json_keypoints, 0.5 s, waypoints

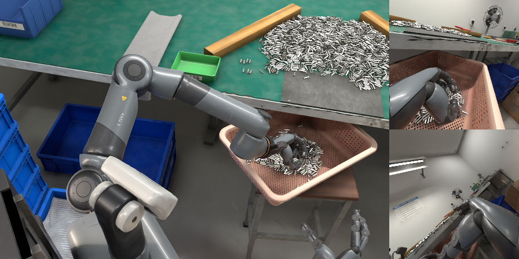R 488 -97 733, 45 89 5, 84 -44 33, 96, tips 17 -13 122, 29 106 124, 6 107 125, -18 107 121. L 626 123 627, 42 -58 -70, -82 -58 0, 4, tips 17 -32 108, 25 -60 109, 6 -44 73, -13 -40 65. Camera -5 -308 1521, 35 58 -73, 85 -52 0
{"right": {"points": [434.1, -204.3, 726.9, 439.5, -71.8, 713.6, 536.5, -122.7, 751.8], "thumb": [16.8, -12.7, 121.9], "index": [29.1, 105.9, 123.5], "middle": [5.6, 107.0, 124.6], "ring": [-18.0, 106.8, 121.1]}, "left": {"points": [576.3, 192.9, 710.8, 616.4, 116.0, 627.0, 635.8, 129.7, 627.1], "thumb": [17.0, -31.7, 107.8], "index": [25.1, -60.1, 109.3], "middle": [5.6, -43.8, 73.1], "ring": [-13.1, -40.2, 64.8]}}

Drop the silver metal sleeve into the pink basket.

{"right": {"points": [434.1, -204.2, 726.8, 439.6, -71.7, 713.5, 536.5, -122.7, 751.7]}, "left": {"points": [570.2, 203.2, 764.1, 602.2, 120.6, 680.3, 637.8, 145.7, 680.4], "thumb": [16.9, -18.9, 108.8], "index": [26.2, -74.3, 109.3], "middle": [5.6, -43.9, 74.8], "ring": [-13.1, -40.2, 66.8]}}
